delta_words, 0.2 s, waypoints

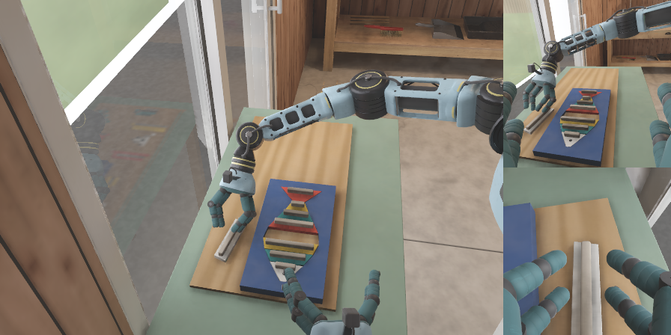R -100 795 712, -28 70 -66, -92 0 39, 32, tips 19 -24 131, 19 24 131, -19 24 131, -19 -24 131. L 92 590 395, 0 7 100, 100 8 -1, 112, tips 19 66 131, 19 -66 131, -19 -66 131, -19 66 131. Base. Camera 866, -4 65 76, 100 5 0

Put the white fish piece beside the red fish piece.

R left 2 down 22 near 8 close 12t500507500i500492500m500492500r500508500 L right 0 tipaway 0 B500500500
